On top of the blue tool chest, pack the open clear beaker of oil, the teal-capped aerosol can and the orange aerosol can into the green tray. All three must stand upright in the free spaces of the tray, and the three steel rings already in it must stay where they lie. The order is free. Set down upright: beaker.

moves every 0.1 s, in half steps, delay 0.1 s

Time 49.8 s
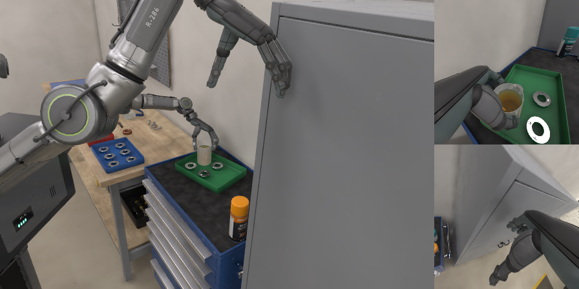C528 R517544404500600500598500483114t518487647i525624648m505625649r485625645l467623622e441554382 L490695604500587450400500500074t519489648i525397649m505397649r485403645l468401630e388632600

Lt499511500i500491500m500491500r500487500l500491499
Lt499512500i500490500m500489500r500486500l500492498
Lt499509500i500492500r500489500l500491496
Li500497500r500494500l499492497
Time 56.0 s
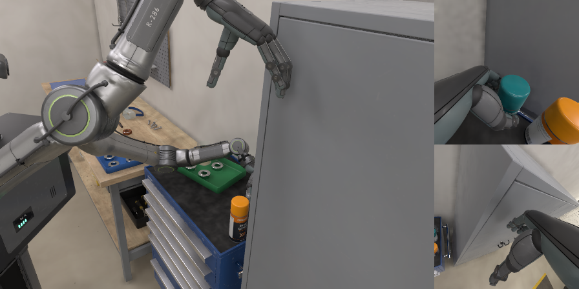C528 R517544404500600500598500483114t518487647i525624648m505625649r485625645l467623622e441553382 L550690492488569429401500517065t518487648i525404649m505405649r485404645l468397631e449676544

Lt500501500i500505500m500500499r500505500
Lt500495500i500502500m500501500r500505500
Lt501485499i500504499m500502499
Lt501477497i500508499m500506499
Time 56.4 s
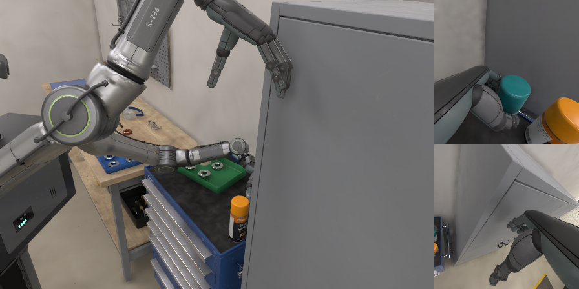C528 R517544404500600500598500483114t518487647i525624648m505625649r485625645l467623622e441553382 L550690492488569429401500517063t518487648i525407649m505406649r485410645l468395630e449676544

L497488497t501477497i500510499
L499472498t501478497i499513499m500508499
L499450498i499513498m500509498r500502500
L497424497r500503499l500499500
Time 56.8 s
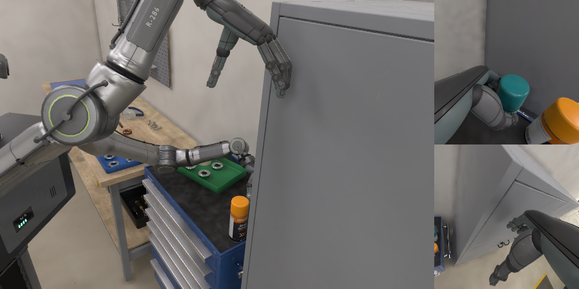C528 R517544404500600500598500483114t518487647i525624648m505625649r485625645l467623622e441553382 L550689491488569429401500517059t517483648i525407650m505406649r485411645l468395630e450675544

L495412496
L495416496
L496436499
L498460499
